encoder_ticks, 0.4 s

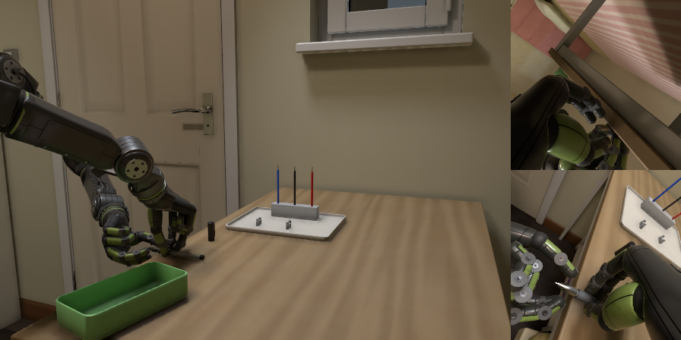R joints 86 0 -119 59 -54 30 144, 527 113 14, -1 0 -100, 24 97 0, 6, tips 13 34 124, 22 55 125, 4 54 124, -11 43 56, -22 42 51. L joints 12 46 -51 103 52 4 -119, 480 119 7, 99 -16 2, 15 94 32, 24, tips 15 -27 125, 23 -66 126, 6 -67 125, -10 -41 66, -21 -40 59. Torso joints 369. Base. Camera 929 -666 317, -27 95 -17, 96 27 -2
3027,2051,698,2717,1434,2393,3685,6,13,34,124,22,55,125,4,54,124,-11,43,56,-22,42,51,2182,2567,1463,3221,2635,2099,696,24,15,-27,125,23,-66,126,6,-67,125,-10,-41,66,-21,-40,59,369,0,0,2048

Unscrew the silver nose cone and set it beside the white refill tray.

3013,2050,698,2709,1433,2392,3675,0,19,66,110,21,39,119,5,43,118,-11,43,56,-22,42,51,2041,2386,1715,3330,2304,1656,532,24,15,-27,124,23,-66,126,6,-67,125,-10,-41,66,-21,-40,59,368,0,0,2048
